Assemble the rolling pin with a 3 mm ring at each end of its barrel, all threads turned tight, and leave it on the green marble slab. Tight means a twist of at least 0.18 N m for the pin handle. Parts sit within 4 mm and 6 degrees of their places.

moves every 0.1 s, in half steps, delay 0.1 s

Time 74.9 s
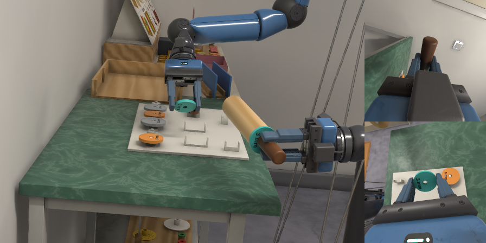C515 R510592612512568428401504488054e579533675 L543584518401508493492401491027e637533577

R535474484463496496500
R535472484463496496500
R535472484464496494500
R534472486464496494500
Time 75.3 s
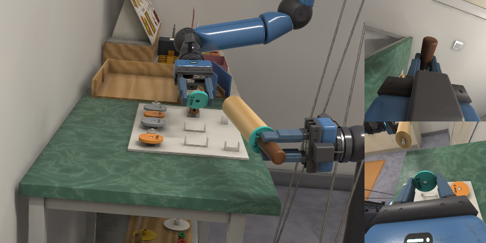C515 R516587608515548414401503484054e582533676 L543584518401508493492401491027e637533577

R532472486463496496500
R532472486465496497500
R532474488468496495500
R525480489476496496500
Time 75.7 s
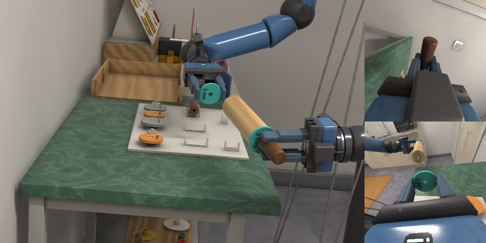C515 R524580605519520404402501480054e583533676 L543584518401508493492401491027e637533577

R518486489482496498500
R510492491490498499500
R505496491496500499500
R503498491
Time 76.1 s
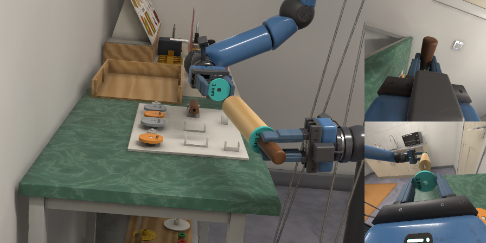C515 R528578602521508403402500478054e583533676 L543584518401508493492401491027e637533577

R503500491
hold
R503500499
R503500499
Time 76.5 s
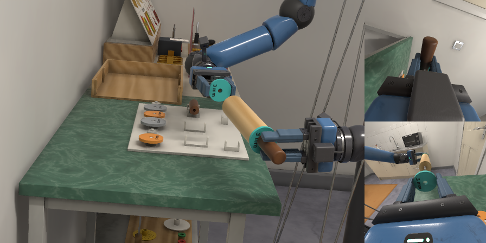C515 R528578601521508403402500479054e582533676 L543584518401508493492401491027e637533577

hold
hold
hold
R504500489
R507502473
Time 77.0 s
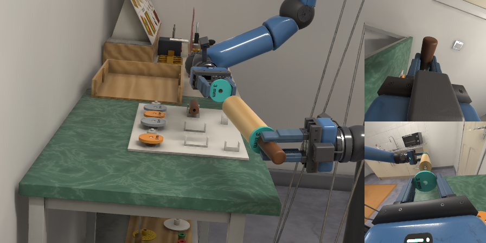C515 R528578600521508403402500479054e582533676 L543584518401508493492401491027e637533577

R511504455
R513504443
R513504443
R514504448
